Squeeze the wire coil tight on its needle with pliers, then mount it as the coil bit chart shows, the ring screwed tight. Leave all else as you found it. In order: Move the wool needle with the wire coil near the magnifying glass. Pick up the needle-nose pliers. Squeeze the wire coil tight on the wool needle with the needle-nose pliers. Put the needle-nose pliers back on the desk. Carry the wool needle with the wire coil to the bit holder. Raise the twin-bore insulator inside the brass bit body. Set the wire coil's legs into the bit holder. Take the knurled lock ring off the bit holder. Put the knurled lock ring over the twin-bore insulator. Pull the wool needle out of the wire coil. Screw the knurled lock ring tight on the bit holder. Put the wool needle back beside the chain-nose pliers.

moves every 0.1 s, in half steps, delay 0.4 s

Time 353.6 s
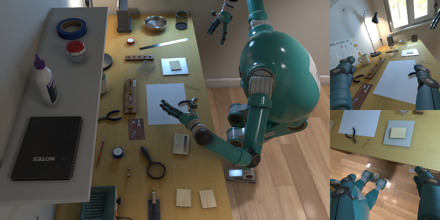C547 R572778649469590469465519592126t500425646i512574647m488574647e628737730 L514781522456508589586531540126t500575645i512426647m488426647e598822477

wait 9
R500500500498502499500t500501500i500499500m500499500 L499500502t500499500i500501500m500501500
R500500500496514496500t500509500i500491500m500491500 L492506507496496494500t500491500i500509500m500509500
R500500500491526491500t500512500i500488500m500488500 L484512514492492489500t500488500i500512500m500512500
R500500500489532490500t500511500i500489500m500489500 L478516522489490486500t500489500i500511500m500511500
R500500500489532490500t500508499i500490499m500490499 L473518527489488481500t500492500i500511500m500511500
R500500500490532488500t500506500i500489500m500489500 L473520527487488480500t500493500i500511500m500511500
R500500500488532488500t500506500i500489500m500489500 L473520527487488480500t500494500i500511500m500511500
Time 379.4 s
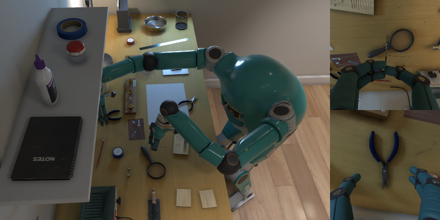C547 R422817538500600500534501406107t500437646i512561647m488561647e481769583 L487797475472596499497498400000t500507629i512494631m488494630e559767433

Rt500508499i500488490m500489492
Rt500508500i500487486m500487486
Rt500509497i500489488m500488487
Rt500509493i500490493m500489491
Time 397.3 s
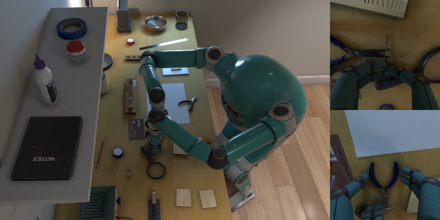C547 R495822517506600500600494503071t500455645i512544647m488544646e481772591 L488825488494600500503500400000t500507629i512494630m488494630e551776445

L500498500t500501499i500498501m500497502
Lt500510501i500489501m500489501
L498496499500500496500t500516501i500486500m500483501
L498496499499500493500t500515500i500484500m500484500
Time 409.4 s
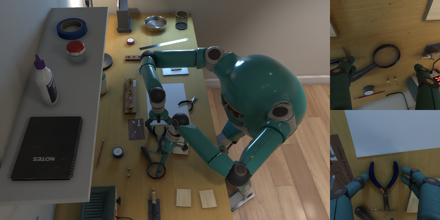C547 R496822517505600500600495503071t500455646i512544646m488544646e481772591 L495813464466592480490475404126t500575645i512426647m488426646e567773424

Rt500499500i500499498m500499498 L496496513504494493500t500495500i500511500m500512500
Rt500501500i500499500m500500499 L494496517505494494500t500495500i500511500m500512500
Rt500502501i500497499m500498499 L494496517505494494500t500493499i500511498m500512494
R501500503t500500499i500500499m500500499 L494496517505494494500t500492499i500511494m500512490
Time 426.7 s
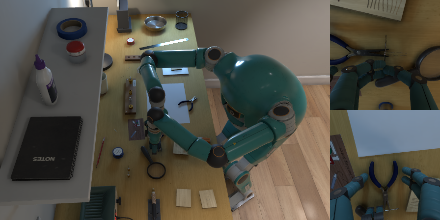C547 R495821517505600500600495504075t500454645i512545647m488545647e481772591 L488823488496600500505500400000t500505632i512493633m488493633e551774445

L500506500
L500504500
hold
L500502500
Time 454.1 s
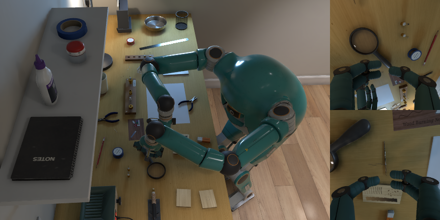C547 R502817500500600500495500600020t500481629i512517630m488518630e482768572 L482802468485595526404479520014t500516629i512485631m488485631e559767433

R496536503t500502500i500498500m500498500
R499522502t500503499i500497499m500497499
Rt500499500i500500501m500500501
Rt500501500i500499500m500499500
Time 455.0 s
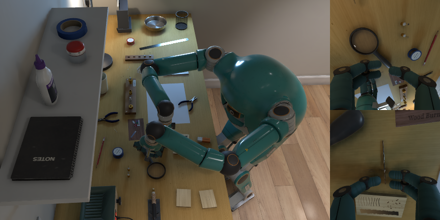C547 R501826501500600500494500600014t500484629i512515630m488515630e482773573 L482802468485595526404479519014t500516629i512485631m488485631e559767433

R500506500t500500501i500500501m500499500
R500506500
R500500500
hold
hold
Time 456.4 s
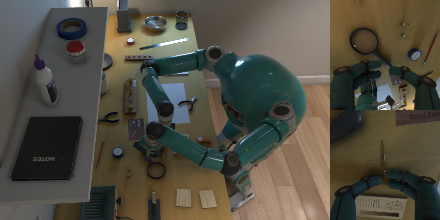C547 R501827501500600500494500600010t500486630i512513630m488514631e482773574 L482802468485595526404479519014t500516629i512485631m488485631e559767433

Rt500504500i500496500m500496500
R500504500t500500499i500499499m500499499
Rt500502498i500498499m500498499
hold
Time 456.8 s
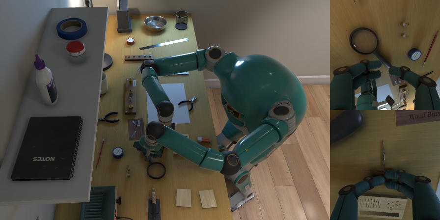C547 R501827501500600500494500600000t500491630i512507631m488507631e482773574 L482802468485595526404479519014t500516629i512485631m488485631e559767433

R500502500
hold
hold
hold
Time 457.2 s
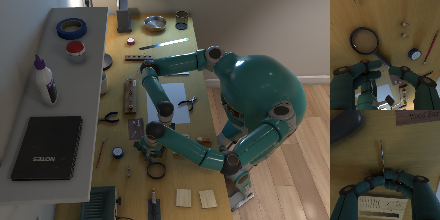C547 R501827501500600500494500600000t500492629i512506630m488506630e482774574 L482802468485595526404479519014t500516629i512485631m488485631e559767433

R500500500
Rt500501500i500499500m500499500
R499502497t500499500i500501500m500501500
Rt500497500i500503500m500503500
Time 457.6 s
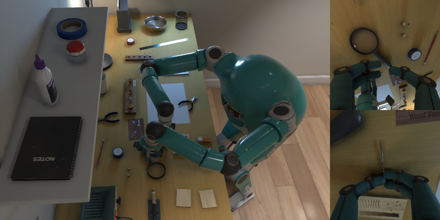C547 R501827501500600500494500600000t500492629i512505630m488505630e482774574 L482802468485595526404479519014t500516629i512485631m488485631e559767433

R500502500t500496500i500505500m500504500
Rt500494500i500507500m500507500
Rt500494501i500507501m500507501
Rt500495501i500506501m500507501
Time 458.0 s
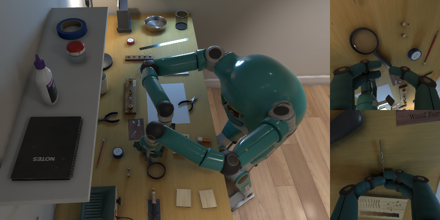C547 R501827501500600500494500600000t500492629i512505630m488506630e482774573 L482802468485595526404479519014t500516629i512485631m488485631e559767433

Rt500496501i500505501m500505501
Rm500504501
hold
Rt500501501
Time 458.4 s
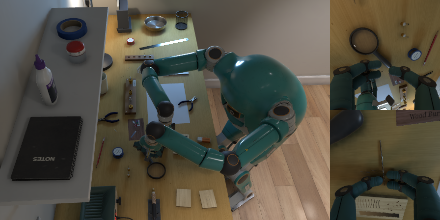C547 R501827501500600500494500600008t500486629i512512630m488512630e482774573 L482802468485595526404479519014t500516629i512485631m488485631e559767433

Rt500504499i500498500m500499500
R502500501t500505498i500497499m500497499
R504498500
Rt500502499
Rt500498502i500500501m500500501
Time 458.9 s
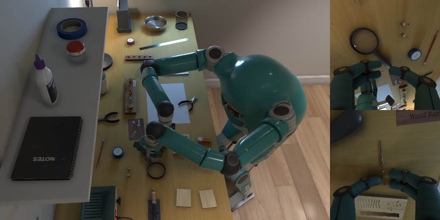C547 R501827501500600499494501600014t500484629i512515630m488515630e482774573 L482802468485595526404479519014t500516629i512485631m488485631e559767433

hold
hold
Rt500504500i500495500m500496500
Rt500505500i500495500m500495500
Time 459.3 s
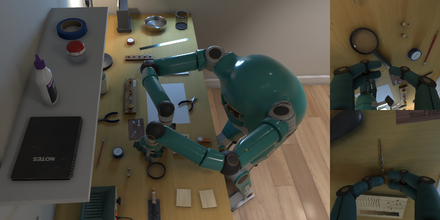C547 R502827501500600500494500600008t500487629i512513630m488513630e482773573 L482802468485595526404479519014t500516629i512485631m488485631e559767433

Rt500505500i500495500m500495500
Rt500504500i500495500m500495500
R500502500t500504500i500495500m500495500
Rt500500499i500499500m500499500
R500502500t500502498i500498499m500498499
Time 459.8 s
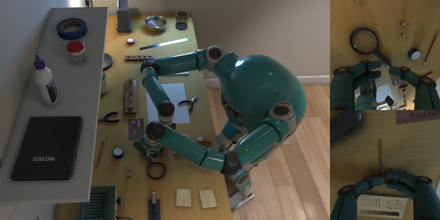C547 R502827501500600500494500600002t500490629i512509631m488509630e482773573 L482802468485595526404479519014t500516629i512485631m488485631e559767433

Ri500498498
R500502500t500503498
Ri500498499
hold
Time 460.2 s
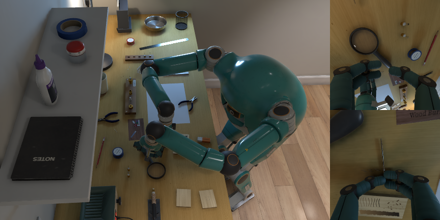C547 R502827501500600500494500600000t500492629i512506631m488506631e482773573 L482802468485595526404479519014t500516629i512485631m488485631e559767433

R500500500
R500496500
R500492500
R500488500
R500488500
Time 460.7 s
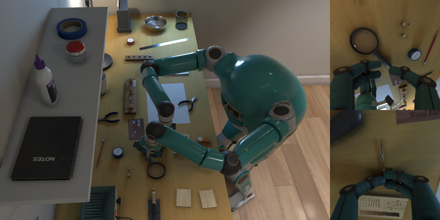C547 R502827501500600500494500600000t500493629i512506630m488506630e482774573 L482802468485595526404479519014t500516629i512485631m488485631e559767433

hold
hold
hold
Rt500519492
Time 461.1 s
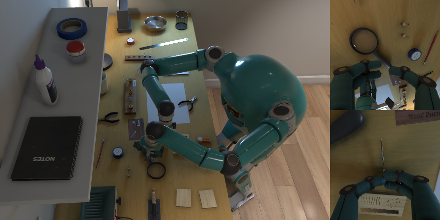C547 R502825501500600500494500600000t500493629i512506630m488506630e482773573 L482802468485595526404479519014t500516629i512485631m488485631e559767433

Rt500519490
Ri500496498m500497498
Ri500492496m500493497
Rm500492496
hold
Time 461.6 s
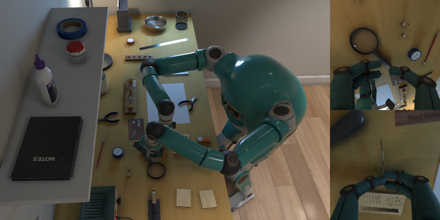C547 R502825501500600500494500600000t500494630i512507631m488506631e482772573 L482802468485595526404479519014t500516629i512485631m488485631e559767433

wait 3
Rt500520488
Rt500520487
hold
Ri500488494m500489494
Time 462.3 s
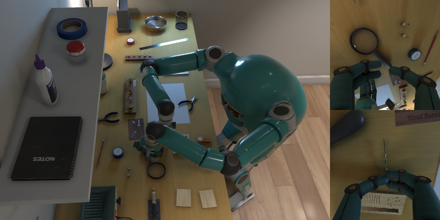C547 R502825501500600500494500600000t500498631i512510632m488510632e482772573 L482802468485595526404479519014t500516629i512485631m488485631e559767433

Ri500487493
Rm500488493
hold
hold
hold
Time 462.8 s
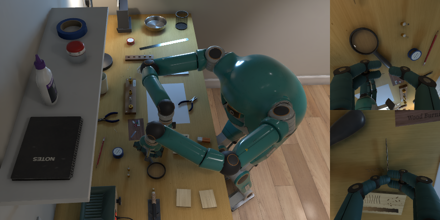C547 R502825501500600500494500600000t500502633i512513634m488512633e482772573 L482802468485595526404479519014t500516629i512485631m488485631e559767433

Rt500518489
Rt500519487
hold
Rm500486492
Ri500485491
hold
Rm500485491
hold
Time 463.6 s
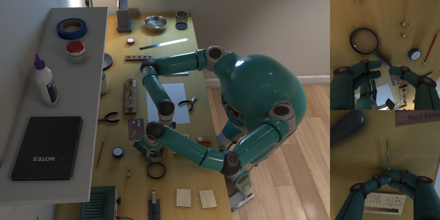C547 R502825501500600500494500600000t500504634i512514635m488514635e482772573 L482802468485595526404479519014t500516629i512485631m488485631e559767433

hold
Lt500502502i500498502m500498502
Lt500514512i500486511m500486511
Lt500535519i500464518m500464518
Lt500547514i500452514m500452514
Lt500541504i500457504m500457504
Lt500526498
Lt500514497i500488497m500488497
Li500495499m500495499
